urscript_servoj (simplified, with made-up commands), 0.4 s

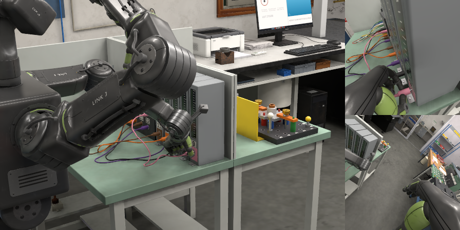R joints 142 50 -78 121 111 -105 75, 301 -167 440, 0 0 -100, 100 0 0, 96, tips 15 -12 123, 21 106 124, 4 106 125, -13 107 122, -28 104 102. L joints 90 12 -119 69 -119 87 -16, 623 168 37, 44 1 -90, -1 -100 -1, 2, tips 16 -35 106, 19 -57 109, 7 -45 63, -10 -43 56, -22 -42 51. Torso joints 382. Base. Camera -257 -1180 710, 49 81 -31, 85 -53 -3
right: servoj([2.4781, 0.8669, -1.3596, 2.1091, 1.9370, -1.8278, 1.3083])
right: rq_move(0)
right: set_thumb([0.015, -0.012, 0.123])
right: set_index([0.021, 0.106, 0.124])
right: set_middle([0.004, 0.106, 0.125])
right: set_ring([-0.013, 0.107, 0.122])
right: set_little([-0.028, 0.104, 0.102])
left: servoj([1.5746, 0.2035, -2.0711, 1.2047, -2.0721, 1.5146, -0.2841])
left: rq_move(250)
left: set_thumb([0.016, -0.035, 0.106])
left: set_index([0.019, -0.057, 0.109])
left: set_middle([0.007, -0.045, 0.063])
left: set_ring([-0.010, -0.043, 0.056])
left: set_little([-0.022, -0.042, 0.051])
set_torso([0.382])
set_base([0.000, 0.000, 0.0000])

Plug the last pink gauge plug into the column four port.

right: servoj([2.4766, 0.8669, -1.3604, 2.1082, 1.9354, -1.8272, 1.3070])
left: servoj([1.5699, 0.1913, -2.0684, 1.1686, -2.0723, 1.5037, -0.3029])
left: rq_move(255)
left: set_thumb([0.019, -0.048, 0.099])
left: set_index([0.021, -0.043, 0.100])
left: set_middle([0.007, -0.046, 0.063])
left: set_little([-0.021, -0.041, 0.051])
set_base([0.000, 0.000, -0.0003])
